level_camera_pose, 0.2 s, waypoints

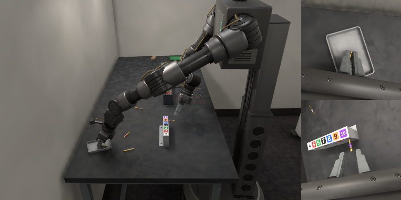R 114 749 1144, -44 84 -32, 4 38 93, 26. L -299 815 984, -47 88 10, 21 0 98, 6. Base. Camera 835, -2 50 87, 100 4 0
R528687536456584468504538593026 L425704496453588510521500598006 B500500500

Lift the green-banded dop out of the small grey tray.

L425704496453588510521500598000
